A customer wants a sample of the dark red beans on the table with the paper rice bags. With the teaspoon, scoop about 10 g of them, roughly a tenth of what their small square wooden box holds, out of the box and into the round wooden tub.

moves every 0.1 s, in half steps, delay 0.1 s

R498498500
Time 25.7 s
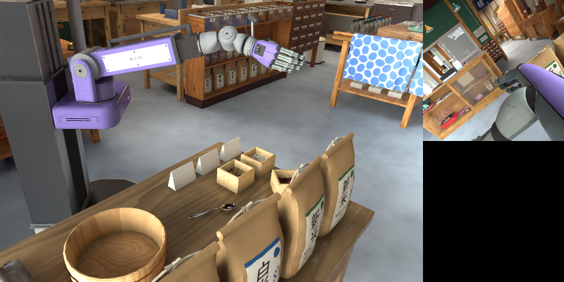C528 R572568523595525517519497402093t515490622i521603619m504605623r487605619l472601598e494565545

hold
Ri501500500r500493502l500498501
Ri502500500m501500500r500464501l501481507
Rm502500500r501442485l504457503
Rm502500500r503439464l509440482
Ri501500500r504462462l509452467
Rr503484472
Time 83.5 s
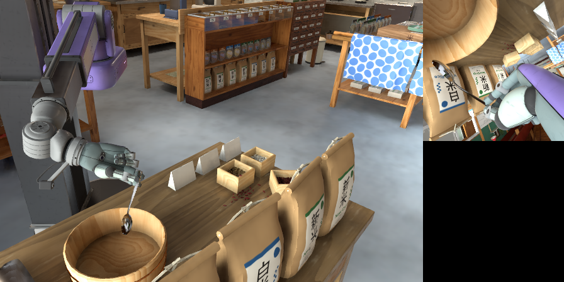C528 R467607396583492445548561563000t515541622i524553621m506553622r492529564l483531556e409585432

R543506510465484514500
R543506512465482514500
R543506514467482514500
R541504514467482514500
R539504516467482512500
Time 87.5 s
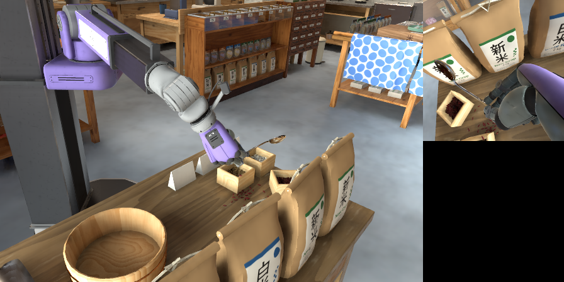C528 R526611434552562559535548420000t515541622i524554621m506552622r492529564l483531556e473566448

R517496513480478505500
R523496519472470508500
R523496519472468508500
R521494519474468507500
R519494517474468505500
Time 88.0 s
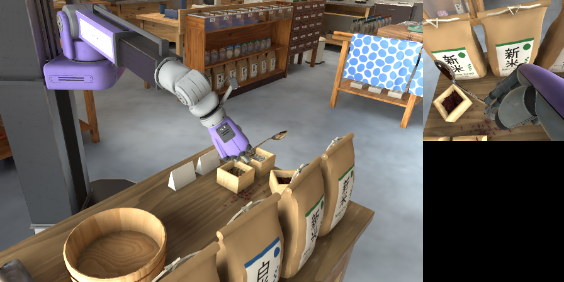C528 R530611437537574556549536420000t515541622i524554621m506552622r492529564l483531556e479564450

R519496517474468505500
R519496517474470505500
R521496519474470505500
R521496521472468506500
R519496519474468507500
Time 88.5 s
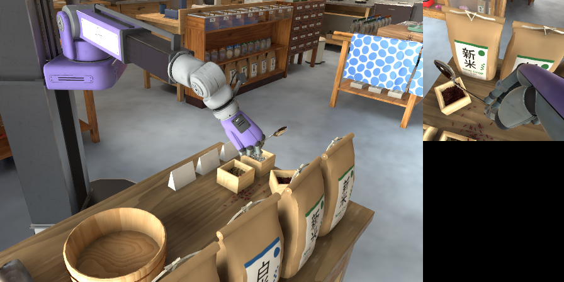C528 R534611441519587546567522429000t515541622i524554621m506552622r492529564l483531556e486561454

R519496519474468507500
R519496519474470507500
R519496519474470505500
R521496519474468505500
R521496517474468505500
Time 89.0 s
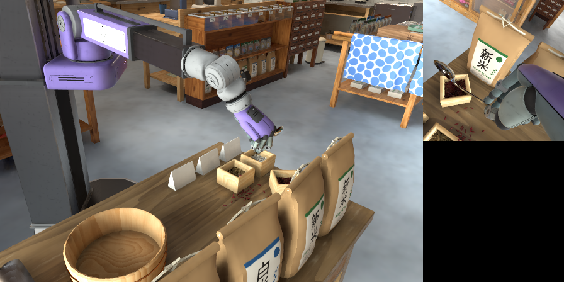C528 R538611445505595530581514444000t515541622i524553621m506552622r492529564l483531556e493559460

R523498517474468507500
R521498515474470507500
R523498515474468507500
R523498515474468507500
R523498515474468507500
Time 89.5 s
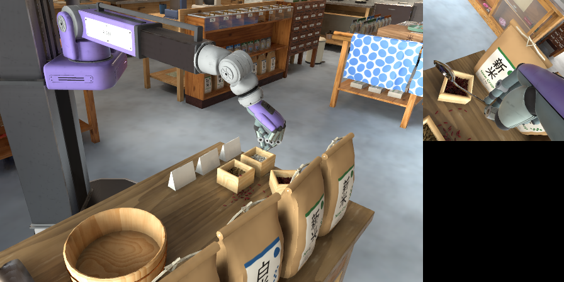C528 R544611448493600506594509468000t515541622i524553621m506552622r492529564l483531556e500558466

R523498515476468507500
R523498515476468507500t500516493i498491497m500491495
R523498515476468509500
R521500515474468509500
R521500513474468507500
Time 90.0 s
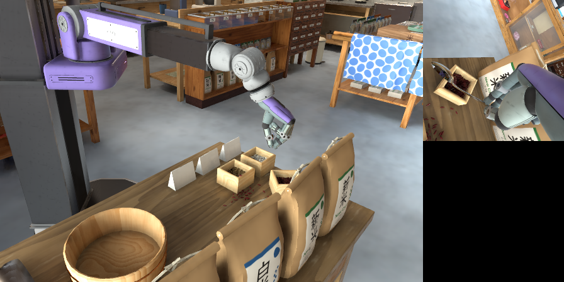C528 R549611450487598482599512492000t515541622i524553621m508552622r492529564l483531556e507557472

R521500515476468507500
R521498515476468507500
R521500515476468507500t501517492i497493497
R523500515474468507500
R523502515474468509500
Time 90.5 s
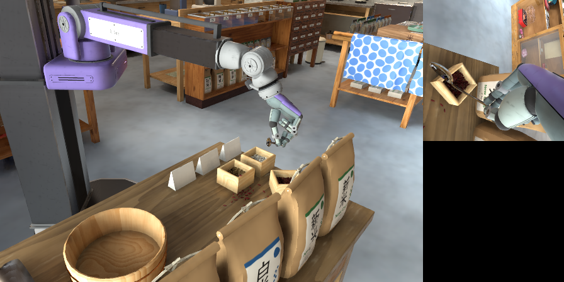C528 R554611452488592461597518514000t515541622i524552620m508552622r492529564l483531556e513558479

R525502517474468509500
R525502519476470507500
R525502521476470507500
R527504523474468509500
R529506520474468509500
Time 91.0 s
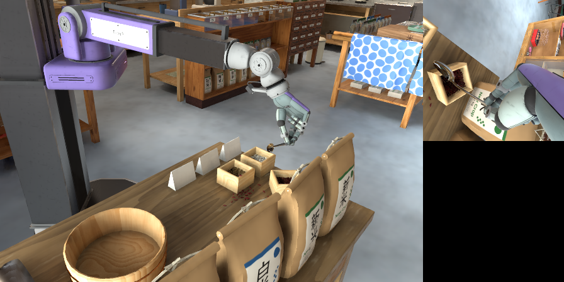C528 R562611456496579439588532535000t515541622i523553620m508552622r492529564l483531556e519560486

R529506522474470509500
R529508522474470509500
R529508522474468509500
R529508522474468509500
R527506523474470509500
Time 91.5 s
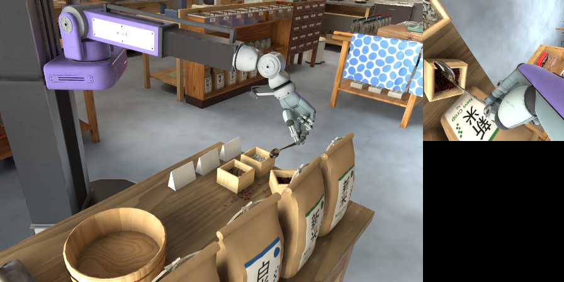C528 R569613460507566425575546547000t515541622i523553621m508552622r492529564l483531556e525563494

R527506523474470509500
R527506521474468509500
R529506520476468509500
R529506522476468509500
R529508520474470509500
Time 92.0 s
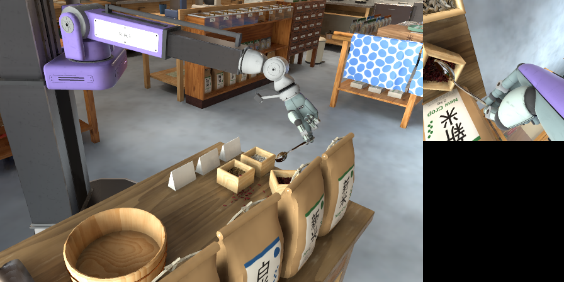C528 R578615466525548416555564553000t515541622i523553621m508552622r492529564l483531556e529567502

R525506519476472509500
R523506517478474507500m497491495
R517502513484480505500
R510502507488486505500
R504500504
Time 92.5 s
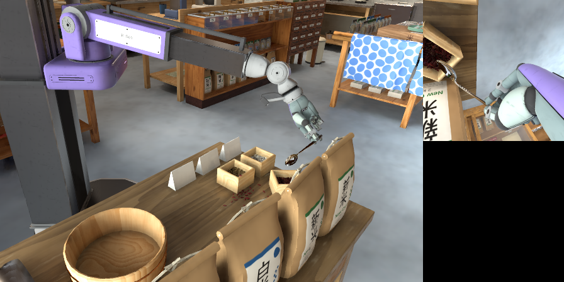C528 R584616470540535416540576551000t515541622i523554621m504552622r492529564l483531556e532572507

Ri499492497m501493496
hold
hold
hold
hold
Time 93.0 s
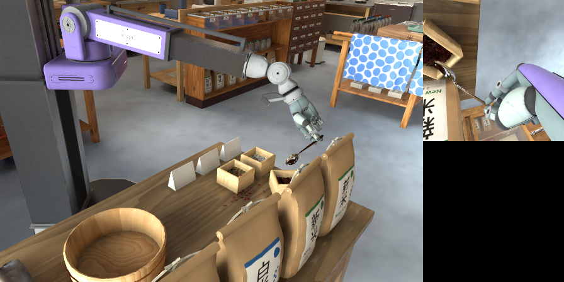C528 R585616470542534416538578550000t515541622i523553621m505552622r492529564l483531556e533572508

R496496498
hold
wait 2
R498498500500502496500
R496496500500504492500
R492496498497508484500
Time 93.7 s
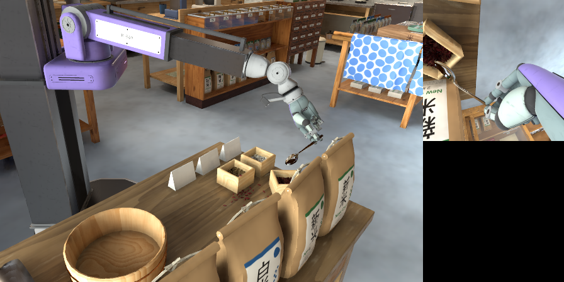C528 R584616470541534416538578550000t515541622i523553621m505552622r492529564l483531556e533572508

R488494497495512478500
R486492495494518472500
R486492495496520468500
R486492495494518466500
R484492495494518466500
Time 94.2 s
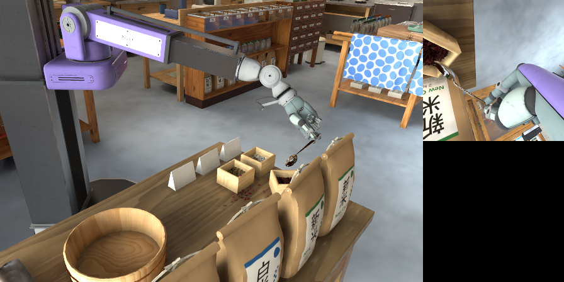C528 R582615468537524410558570543000t515541622i523553621m505552622r492529564l483531556e527576511

R486492495494518468500
R486494495494520468500
R486502495494518468500
R486508497496516470500
R488524497499510478500
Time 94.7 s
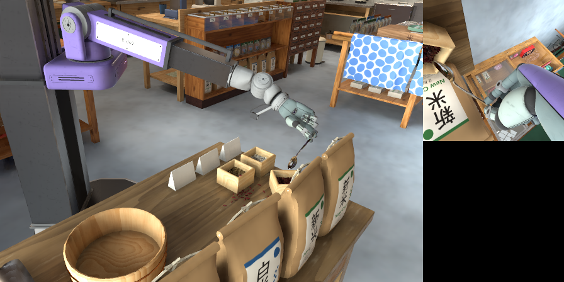C528 R579613467527511404580552529000t515541622i523553621m505553622r492529564l483531556e521584515

R492534498499504486500
R494542498502500492500
R494540498502500494500t500516493i498492497m500492496
R492536498
R492530498
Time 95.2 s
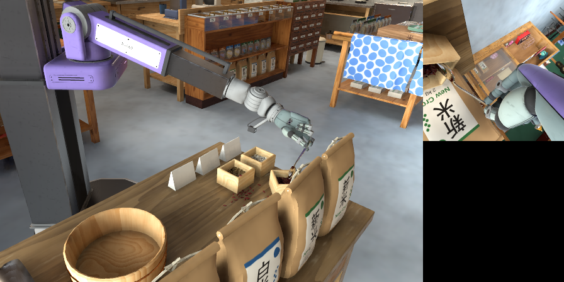C528 R577621466524509403587542526000t515541622i523553621m505553622r492529564l483531556e519595516

R494526498498500506500
R496524498497500512500
R502522500495500520500
R504522502493500526500
R508520502492502532500
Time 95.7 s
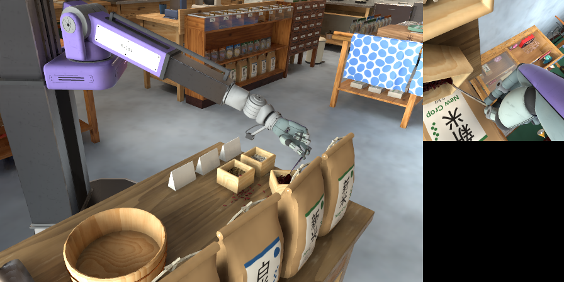C528 R576628466524508403584548525000t514541622i523553620m505553622r492529564l483531556e520599516

R508520504490502535500
R510520505490500537500
R510522505492500536500
R510520503492500536500
R510518503492500536500
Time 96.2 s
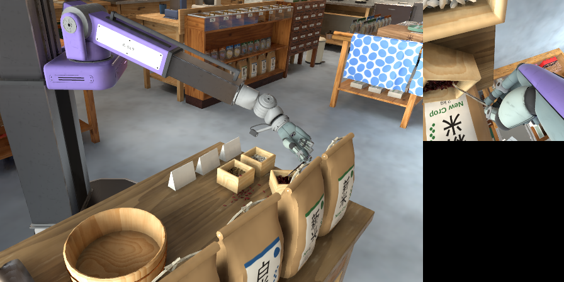C528 R578634467522507403567572520000t514541622i523553620m505553622r492529564l483531556e529600518

R508516506490496537500
R508514508490492535500
R507506510492490531500
R505498510493490526500
R507492512493488522500
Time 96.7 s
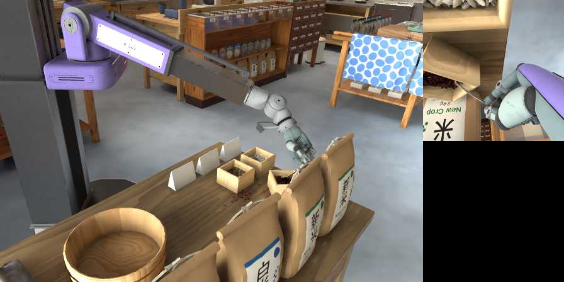C528 R581638468523505403544588515000t514541622i523553621m505552622r492529564l483531556e537601520

R509490514491486523500
R509492516489484523500
R509492516489482525500
R505490514487482525500
R501486512487482523500
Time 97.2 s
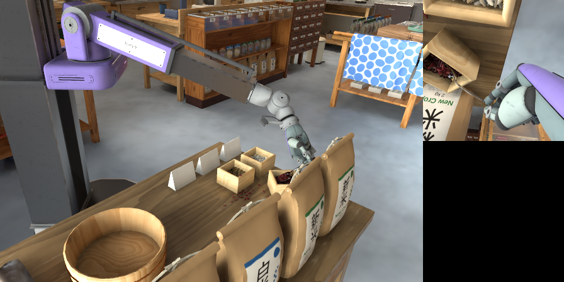C528 R583637472535504406521597512000t514541622i523554621m505552622r492529564l483531556e540600523

R499484510487482523500i498490497
R499482510485482525500
R497480510483482525500
R493478510483482525500
R490476509481482525500
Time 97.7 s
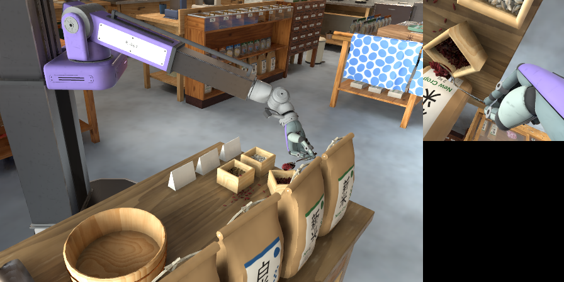C528 R584634475547502412502600503000t514541622i523552620m505552622r492529564l483531556e539597526

R490478505481484525500
R490480503479486523500
R490482501481488521500
R492486500485492517500
R494490498491496511500
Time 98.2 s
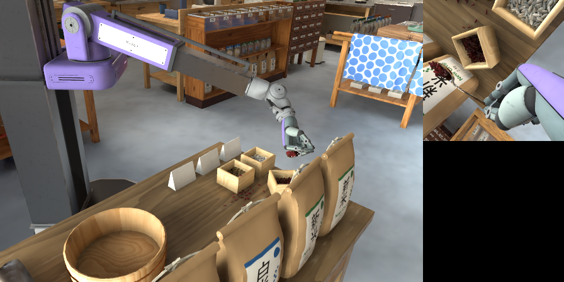C528 R582628477560499420481597485000t514541622i523552620m505552622r492529564l483531556e537596528

R496496498494498504500
hold
R498498500
hold
hold
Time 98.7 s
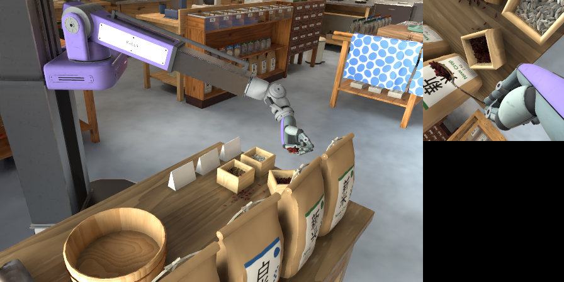C528 R582627476562498421476595479000t514541622i523552620m505552622r492529564l483531556e537596529

hold
R494498494
R485498487500502500500
R473496473500506500500
R460496462500510500500
